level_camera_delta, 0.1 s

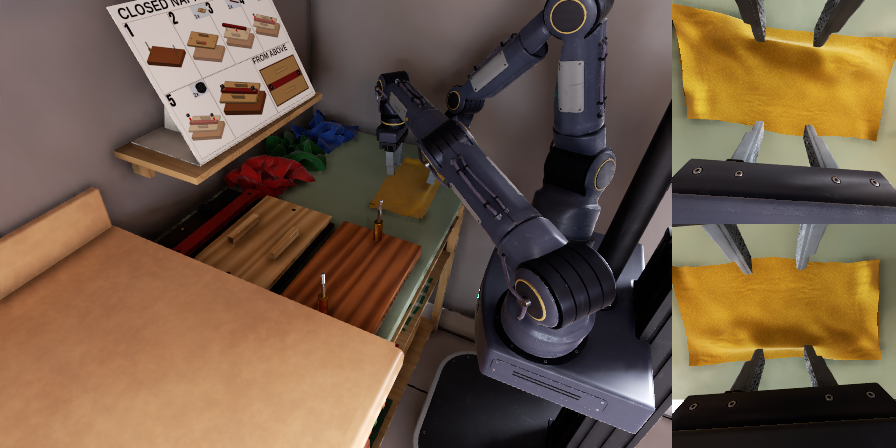R 274 629 1041, -18 98 9, 40 -1 92, 50. L 171 629 1084, 9 99 -5, -41 -1 -91, 50. Base. Camera 680, 1 61 79, 100 -1 0

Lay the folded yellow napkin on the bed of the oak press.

R500503500500500500500 L500503500500500500500 B500500500
